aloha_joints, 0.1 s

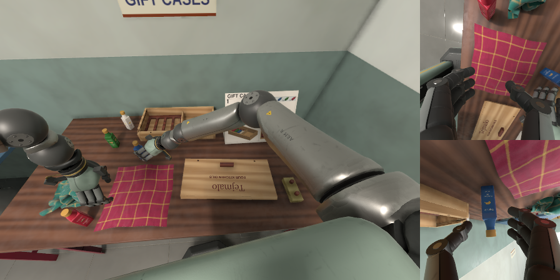R joints 85 0 -125 71 -7 -11 18, 645 207 919, 43 64 -64, -82 57 2, 65, tips 0 -43 145, 23 40 146, 0 40 146, -23 40 146. L joints 123 58 -132 128 -70 6 -26, 410 302 1015, 0 0 -100, 100 -1 0, 56, tips 0 38 145, 23 -36 146, 0 -36 146, -23 -36 146. Torso joints 812. Base. Head -12 50. Camera 130 -14 1534, 63 -14 -77, -21 -98 0
[2.148, 1.012, -2.296, 2.239, -1.223, 0.097, -0.447, 0.44, 0.000, 0.038, 0.145, 0.023, -0.036, 0.146, 0.000, -0.036, 0.146, -0.023, -0.036, 0.146, 1.478, -0.004, -2.179, 1.239, -0.123, -0.186, 0.308, 0.52, 0.000, -0.043, 0.145, 0.023, 0.040, 0.146, 0.000, 0.040, 0.146, -0.023, 0.040, 0.146, 0.812, 0.000, 0.000, 0.000, -0.210, 0.871]

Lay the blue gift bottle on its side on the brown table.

[2.147, 1.013, -2.297, 2.238, -1.222, 0.096, -0.448, 0.44, 0.000, 0.038, 0.145, 0.023, -0.036, 0.146, 0.000, -0.036, 0.146, -0.023, -0.036, 0.146, 1.403, -0.062, -2.160, 1.086, -0.125, -0.117, 0.253, 0.52, 0.000, -0.043, 0.145, 0.023, 0.040, 0.146, 0.000, 0.040, 0.146, -0.023, 0.040, 0.146, 0.812, 0.000, 0.000, 0.000, -0.210, 0.871]
